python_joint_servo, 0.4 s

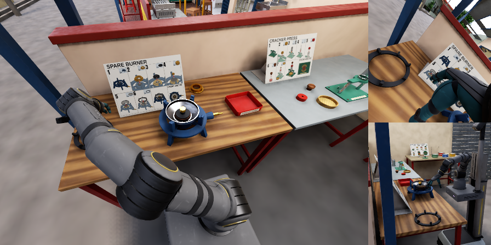R joints -86 38 -59 75 9 54 41, 470 351 1012, 0 0 -100, 100 -5 0, 81, tips 13 -10 103, 18 89 104, 3 90 105. Torso joints 489. Base. Camera 13 138 1456, 62 -17 -77, -27 -96 0
arm.servo_j([-1.497, 0.668, -1.026, 1.310, 0.151, 0.935, 0.718])
arm.gripper.move(0.081)
arm.move_thumb(0.013, -0.010, 0.103)
arm.move_index(0.018, 0.089, 0.104)
arm.move_middle(0.003, 0.090, 0.105)
torso.move(0.489)
base.move(0.000, 0.000, 0.000)

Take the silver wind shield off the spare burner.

arm.servo_j([-1.494, 0.671, -1.024, 1.305, 0.153, 0.937, 0.718])
arm.move_thumb(0.012, -0.011, 0.103)
base.move(-0.019, -0.041, 0.000)
